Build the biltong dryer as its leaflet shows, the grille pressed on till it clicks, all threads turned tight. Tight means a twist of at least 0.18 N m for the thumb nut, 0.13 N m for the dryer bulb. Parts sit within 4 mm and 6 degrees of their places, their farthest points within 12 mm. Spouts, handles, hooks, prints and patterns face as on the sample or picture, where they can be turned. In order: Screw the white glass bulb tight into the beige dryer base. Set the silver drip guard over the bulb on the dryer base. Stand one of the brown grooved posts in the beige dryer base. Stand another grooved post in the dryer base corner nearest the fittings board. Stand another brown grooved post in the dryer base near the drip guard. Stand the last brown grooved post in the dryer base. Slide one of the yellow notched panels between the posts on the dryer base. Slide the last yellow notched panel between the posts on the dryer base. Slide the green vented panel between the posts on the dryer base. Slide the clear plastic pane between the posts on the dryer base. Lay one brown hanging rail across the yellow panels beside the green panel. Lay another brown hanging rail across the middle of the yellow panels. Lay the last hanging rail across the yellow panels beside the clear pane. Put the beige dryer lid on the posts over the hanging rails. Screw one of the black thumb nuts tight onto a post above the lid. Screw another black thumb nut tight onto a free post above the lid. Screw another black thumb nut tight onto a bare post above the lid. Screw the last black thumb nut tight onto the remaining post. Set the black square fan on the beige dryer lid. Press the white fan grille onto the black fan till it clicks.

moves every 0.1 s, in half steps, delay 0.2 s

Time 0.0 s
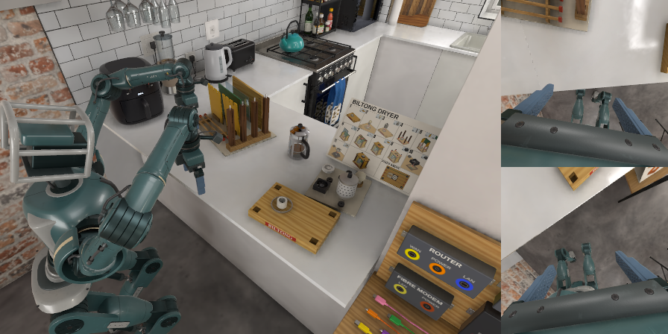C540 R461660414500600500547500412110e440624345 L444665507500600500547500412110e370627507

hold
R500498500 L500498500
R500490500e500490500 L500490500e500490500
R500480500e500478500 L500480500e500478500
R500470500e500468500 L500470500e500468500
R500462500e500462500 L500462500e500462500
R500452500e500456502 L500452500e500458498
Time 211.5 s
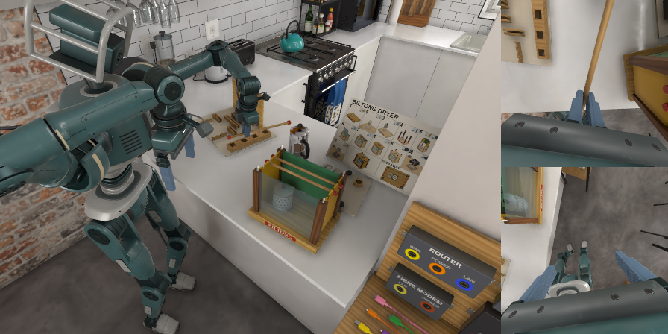C540 R462622381500600500477500403110e404577335 L501667485495599513531514406008e475611547

L552482404490558498500
L555498400492560499500e534496413
L555510400492560501500
L553516400492560501500
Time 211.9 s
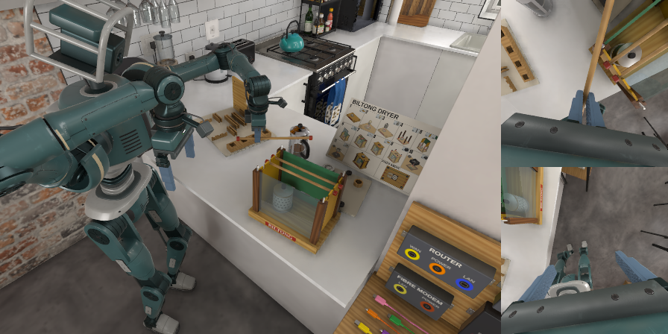C540 R462622381500600500477500403110e404577335 L512663464500600508490508401008e483609530

L551522399491558503500
L548526405493556503500
L538532426494544501500
L527534452496530499500
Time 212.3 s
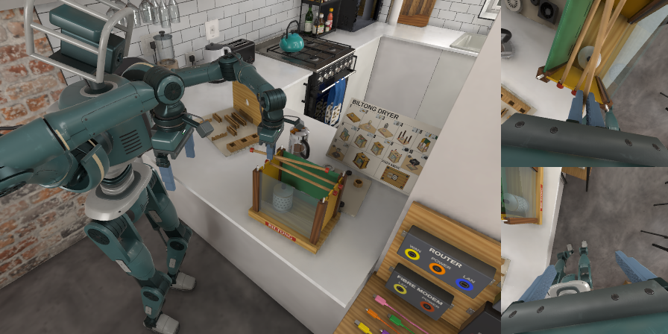C540 R462622381500600500477500403110e404578335 L523666443500600502450502413008e488613509

L514522478498514500500
L505508495
hold
hold
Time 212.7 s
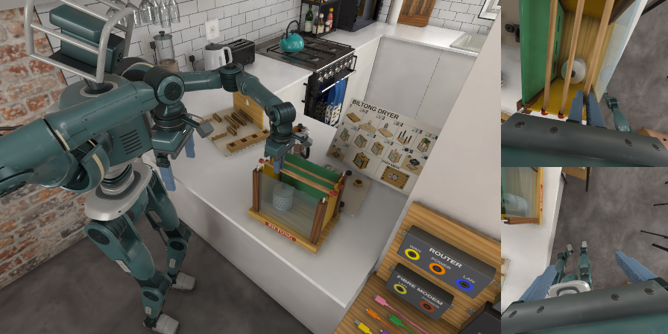C540 R462622381500600500477500403110e404578335 L526671437499600500439500421008e488616502

L500504500498502498500
L500508500
L500512500
L500512500
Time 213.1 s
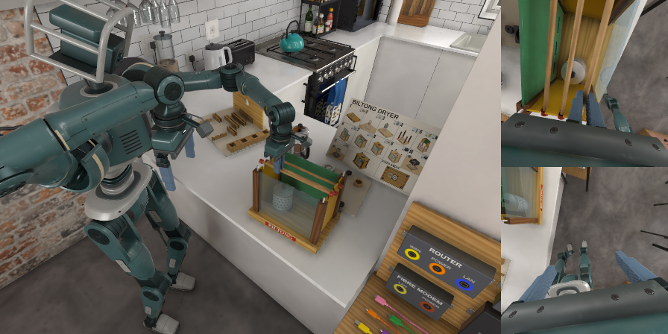C540 R462622381500600500477500403110e404578335 L526672437501600500438500422008e489616503

L500514500500498500500
L500514500
hold
hold
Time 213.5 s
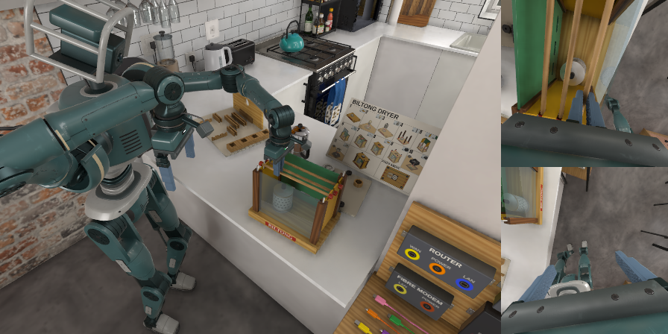C540 R462622381500600500477500403110e404578335 L526675437500600500439500421008e489618503

L500500500
hold
L500502500
L500512500
L500522500
L500518500
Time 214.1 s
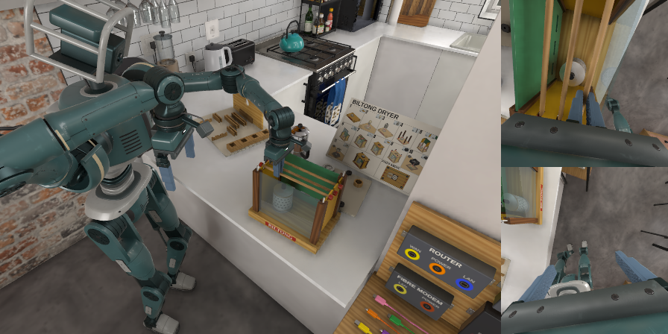C540 R462622381500600500477500403110e404578335 L526676437500600500439500421008e489618503

hold
hold
L500502500500500500513
hold
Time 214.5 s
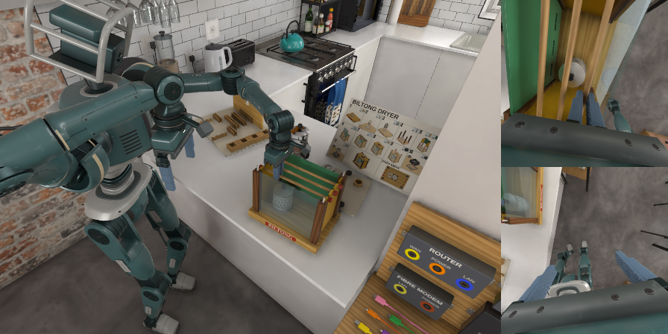C540 R462622381500600500477500403110e404578335 L526678437500600500439500421008e489619503

hold
hold
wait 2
L500468500500500500510
L499442506500496500500
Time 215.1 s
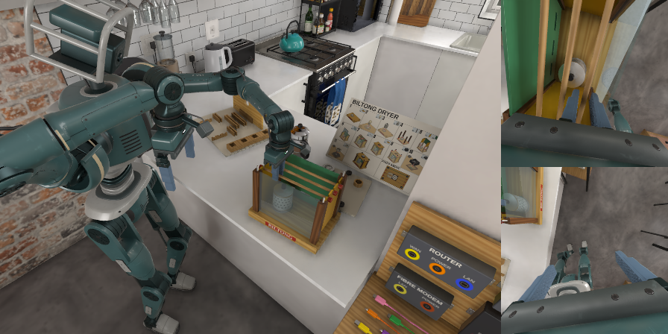C540 R462622381500600500477500403110e404578335 L526678437500600500439500421021e489620503

L497444528500474500500
L492470555500448500500
L488486575500430500500
L487492583500424500500e490484579
